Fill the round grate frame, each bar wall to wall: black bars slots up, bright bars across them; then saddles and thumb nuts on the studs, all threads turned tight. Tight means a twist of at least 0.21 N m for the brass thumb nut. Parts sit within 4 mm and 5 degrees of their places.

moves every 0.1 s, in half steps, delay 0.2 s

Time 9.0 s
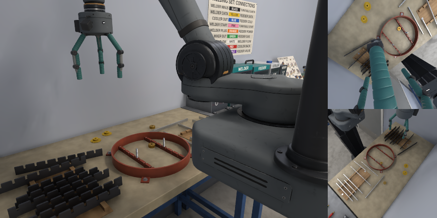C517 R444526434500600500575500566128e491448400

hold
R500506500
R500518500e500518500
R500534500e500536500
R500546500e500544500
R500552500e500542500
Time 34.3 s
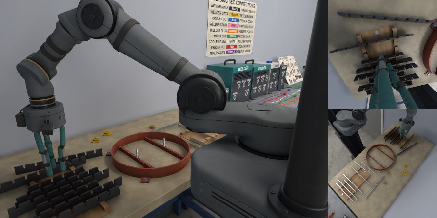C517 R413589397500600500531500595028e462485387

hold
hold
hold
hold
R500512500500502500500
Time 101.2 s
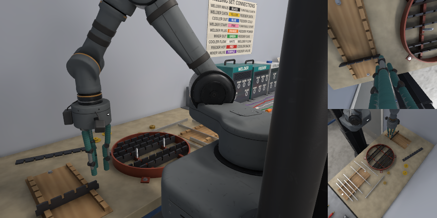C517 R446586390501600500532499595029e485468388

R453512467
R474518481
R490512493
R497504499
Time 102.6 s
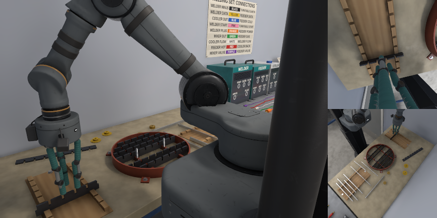C517 R431592378500600500532500595029e471475381

R502520499
R500512500
hold
hold
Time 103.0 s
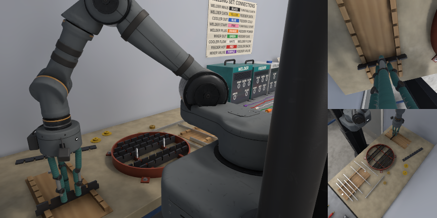C517 R431598378500600500532500595029e468478381

R500498500498500501471
hold
hold
hold
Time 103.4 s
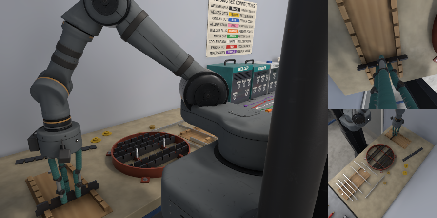C517 R431598378500600500532500595028e468479381

hold
hold
hold
hold
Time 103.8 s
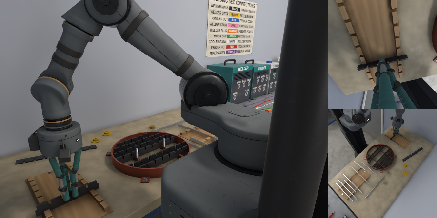C517 R431598378500600499532501595011e468479381

hold
hold
R500478500
R503452501
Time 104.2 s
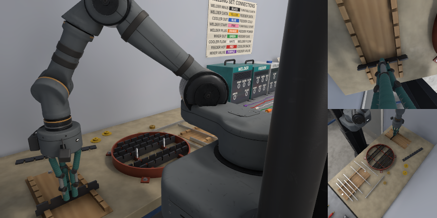C517 R431598378500600500532501595011e468479381

R516432510
R534428521
R560454538
R581484550
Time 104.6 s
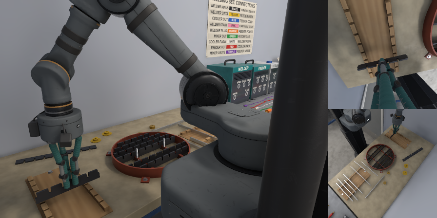C517 R433587380499600500532501595010e474473382

R590500555
R591500557
R590498555e569484534
R590498555e571488533
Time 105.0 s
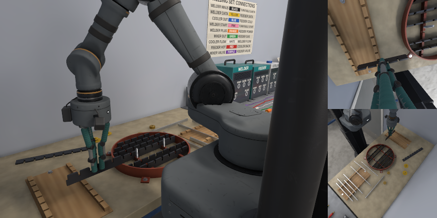C517 R451583391499600499532501595010e488466388

R592500556
R590500555
R588498556502500499500
R590498555e571496524
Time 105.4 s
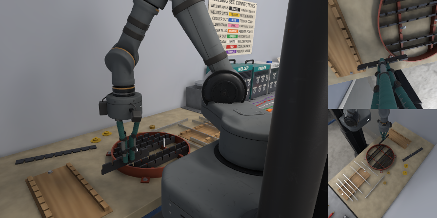C517 R471583403499600499532501595010e504463395

R590500555e571500524
R590500555e572502522
R584506551e563504521
R571512544e543506522
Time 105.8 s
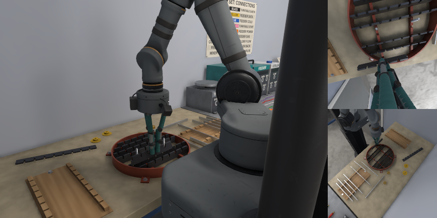C517 R491583416499600500531500595010e519461401

R544522528e516510519
R518530511e498516514
R504520503e494514507
hold
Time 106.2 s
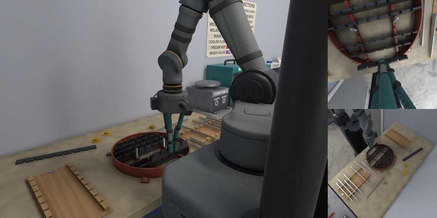C517 R504588424499600500532500595010e529463406

hold
hold
hold
hold
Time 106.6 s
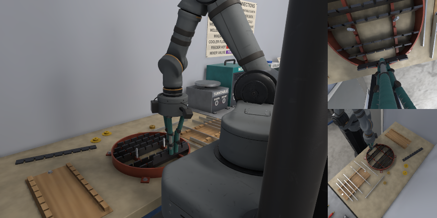C517 R504589424500600500532500595010e529465407

hold
R500502500
R500506500
R500506500
R500506500
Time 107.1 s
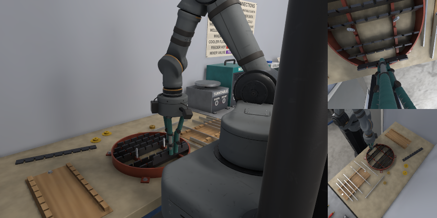C517 R504590424500600500532500595010e528465407

R500508500
R500508500
R500508500498502501500
R500510500
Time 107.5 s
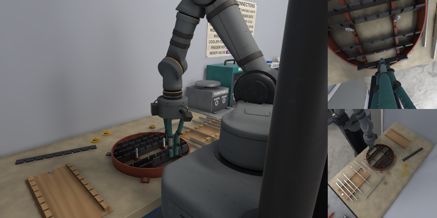C517 R504592424500600500532500595010e527466408

R500508500
R502508499
R502508499
R501508497
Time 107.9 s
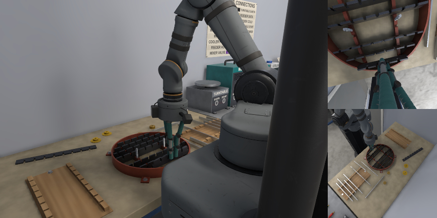C517 R504594424499600499532501595010e526467409

R501508497
R500510500
R500510500
R500510500
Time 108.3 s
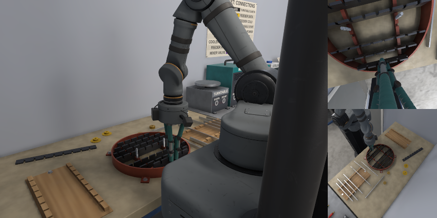C517 R504596424499600500532501595010e525468410

R500510500
R500510500
R500508500
hold
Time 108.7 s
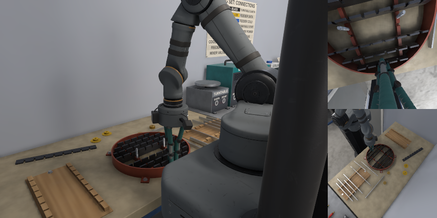C517 R504599424499600499532501595010e523470411

hold
R500500500
hold
hold
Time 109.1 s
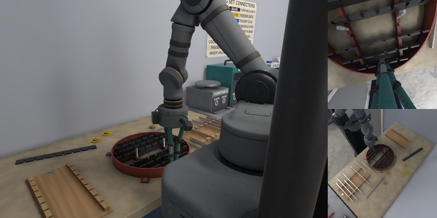C517 R504599424499600500532501595010e522470412

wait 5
R500500500500500500515
hold
hold
hold
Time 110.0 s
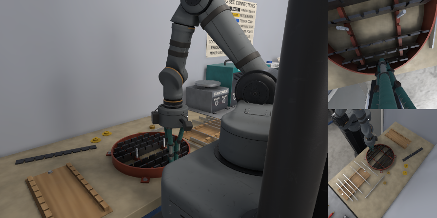C517 R504599424499600500532501595010e522470412

hold
hold
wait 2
R500486500
R500472500
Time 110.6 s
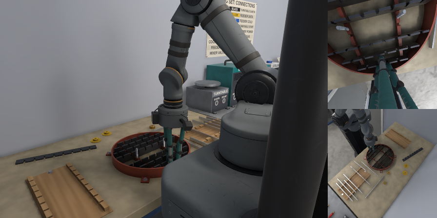C517 R504599424499600500532501595026e522470412

R500458500
R500450500
R500458500
R500472500
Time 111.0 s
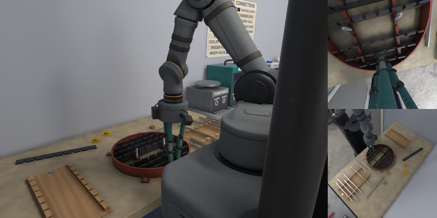C517 R504593424499600500532501595026e526466409

R500486500
hold
hold
hold
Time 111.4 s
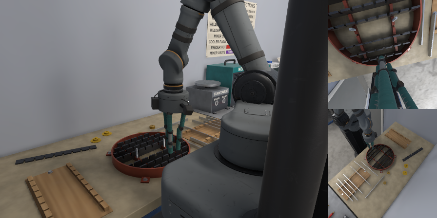C517 R504586424499600500532501595026e531463406

B500504500
B500516500
B500532500
B500545500
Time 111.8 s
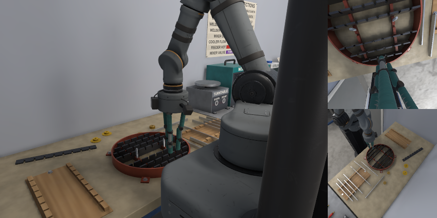C517 R503586423499600499532501595026e530463405

B500550500
B500549500
B500541500
B500527500
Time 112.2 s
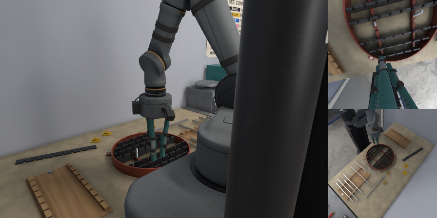C517 R490586411499600500532501595026e517463394

B500510500
hold
hold
hold
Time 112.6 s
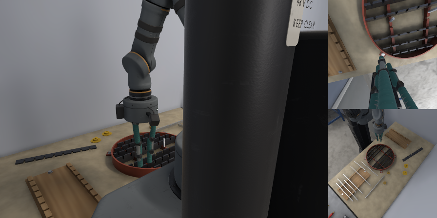C517 R480586403500600500532500595026e507463385

hold
hold
hold
hold
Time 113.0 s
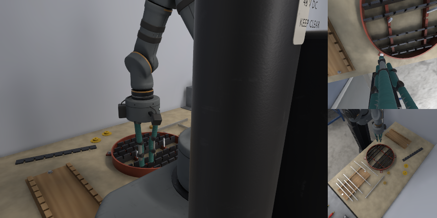C517 R481586403499600500532501595026e508463386

hold
R477500508500502500540
R453500522500504500540
R427502532499506498540
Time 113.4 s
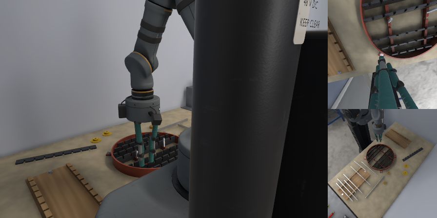C517 R481586404499600500533501595026e508463386

R409500541500508500540
R399500545502510499540
R399500545502508499540
R400500542503508501540
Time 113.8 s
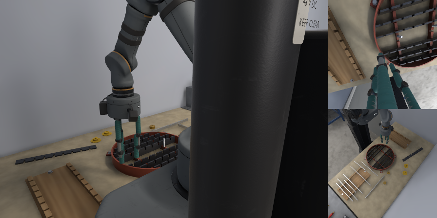C517 R466586410500600499537501593046e497467390

R401500544503508501540
R401500544501508502500
R399500545501508502500
R399500545503508501500
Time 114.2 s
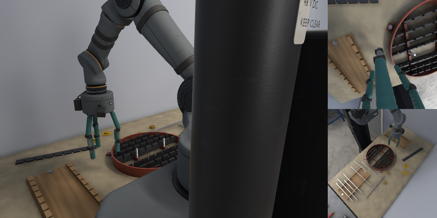C517 R441586421501600499543501590087e481474396

R399502545503510501500
R399502545504510503500
R401500544504508503500
R406500544503506501500
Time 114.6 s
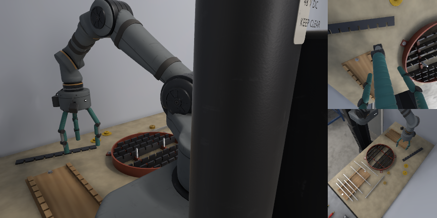C517 R419586431501600498550501587104e464484402

R409502542503506501500
R425524533503506501500
R445552524503506501500
R468558517
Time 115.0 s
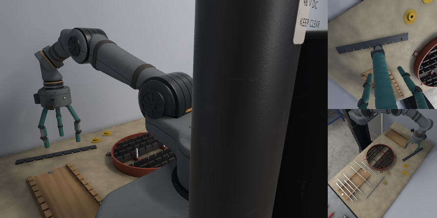C517 R399586440501600498555501584104e447501405

R487550510504500503500
R496530506
hold
hold
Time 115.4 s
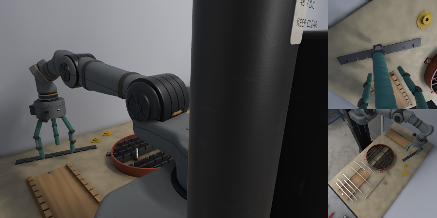C517 R393598442501600499556500583104e439517406

hold
hold
R501500502
R501500502
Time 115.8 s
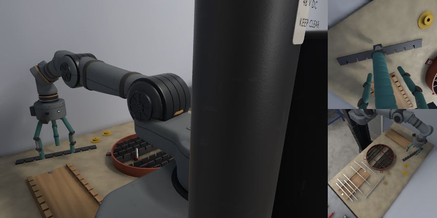C517 R393598442500600500556500583104e439517406

hold
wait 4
R499514498
R498526496
R496528497
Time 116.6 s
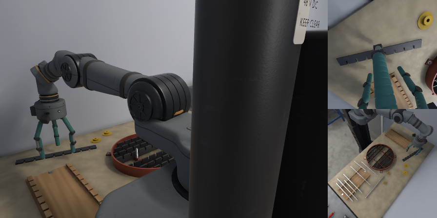C517 R393598442500600500556500583104e439517406

R498524501
R500514500500502500500
hold
hold
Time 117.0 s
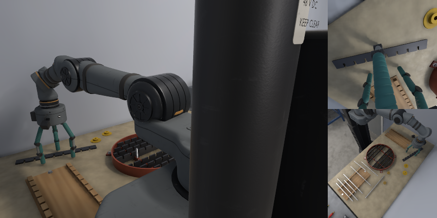C517 R393604442500600500556500583104e438521406

hold
R500504500
R500508500
R500508500
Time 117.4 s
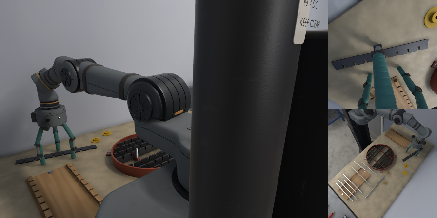C517 R393604442500600500557500582104e438521406

R500506500
R500500500
hold
hold
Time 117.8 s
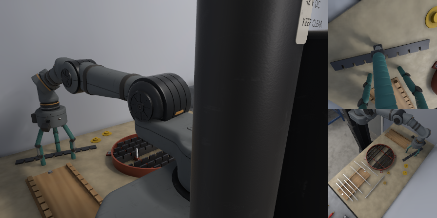C517 R393605442500600500557500582104e438521406

hold
hold
hold
R503500492
R509498482
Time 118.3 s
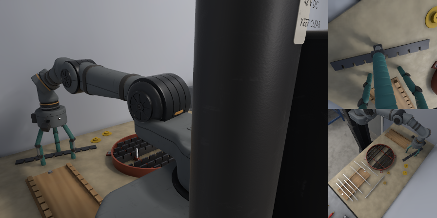C517 R393605442500600500557500582104e438521406

R513498476
R512498474
R510498473
R509498476
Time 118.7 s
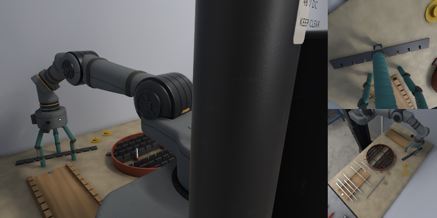C517 R395605438500600500557500582104e440515406

R506488489
R501476502500500500460
R491474519500500500460
R484480532500498500460
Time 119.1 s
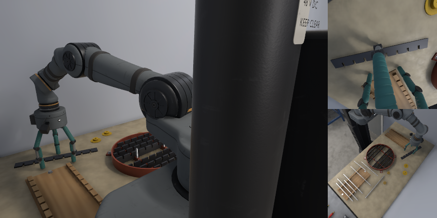C517 R396603435500600500557500582104e442510404

R486488531499500498462
R490492520
R496496511
hold
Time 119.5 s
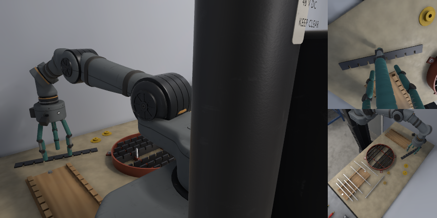C517 R393599441500600500557500582076e440514405

hold
hold
hold
hold
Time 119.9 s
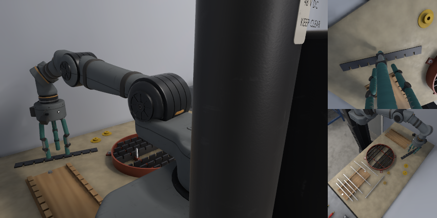C517 R393599441500600500557500582060e439516406

R499500498
hold
hold
hold
R500500500
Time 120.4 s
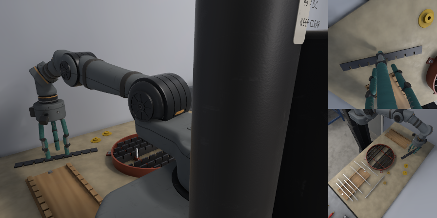C517 R393599441500600500557500582060e439516405

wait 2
R500508500
R499516503501502502500
R499518503
R501514502
R499508498
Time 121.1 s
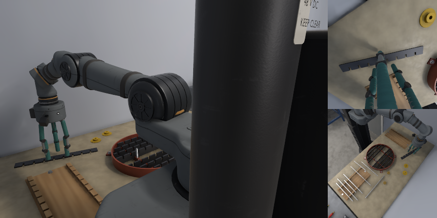C517 R393601441500600500557500582060e439517406

hold
hold
hold
R501502502
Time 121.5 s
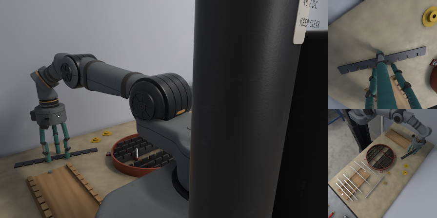C517 R393603441500600500558500582060e439518406

R501506502
R500508500
R500508500
R500506500
R500500500
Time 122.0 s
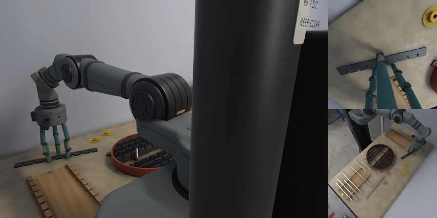C517 R393604442500600501558500582060e439518406

hold
hold
hold
hold
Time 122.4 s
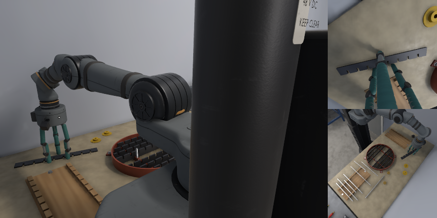C517 R393604442500600500558500582060e439518406

hold
R500500500500500500460
R500500500500500500460
R500500500500500500460
R500500500500500500460
R500500500500500500460
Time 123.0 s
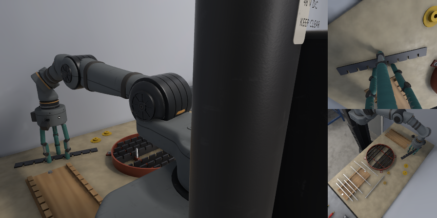C517 R393604441500600500558500582056e439518406

R501500502500500500490
R501500502500500500490
R500500500500500500490
hold
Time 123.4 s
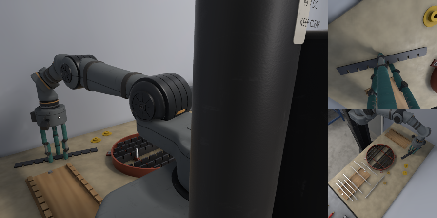C517 R393604441500600500558500582044e439518406

hold
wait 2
R500480500
R500458500
R498436501
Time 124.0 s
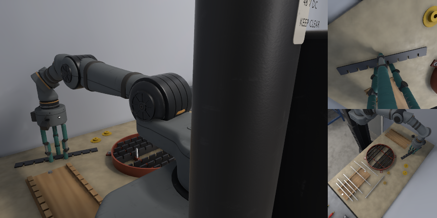C517 R393604441500600501558500582044e439518406

R500426500
R500438500
R502458499
R500478500
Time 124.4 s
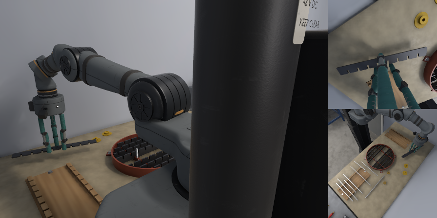C517 R393591442499600500557500582044e439512405

hold
hold
hold
hold
